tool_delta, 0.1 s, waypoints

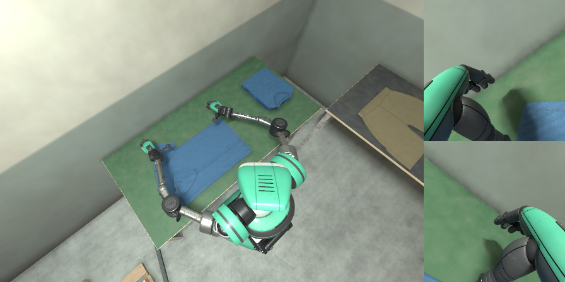R -49 1284 832, -19 96 23, -62 -29 73, 96, tips 15 -9 124, 21 103 125, 4 105 125, -13 104 122, -28 102 103. L -479 1289 550, -23 94 25, 60 34 -72, 96, tips 15 10 124, 21 -104 125, 4 -104 125, -13 -104 122, -28 -102 103. Base. Camera 1366, -4 91 42, 100 4 0

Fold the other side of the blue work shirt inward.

R499494501497500500492t500511502i500497501m500498500r500496500l500498502 L504503501497500500497t500496501i500503501m500500500r500502500l500501500 B500500500
